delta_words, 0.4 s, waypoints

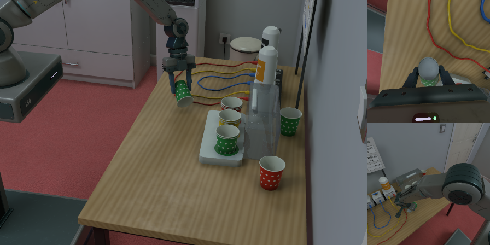R 5 776 1472, 10 97 -24, 94 -1 33, 52. Base. Camera 856, 1 53 85, 100 -2 0

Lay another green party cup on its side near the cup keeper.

R left 8 down 19 near 26 tipnear 16 ccw 3 tipright 6 close 2 B500500500
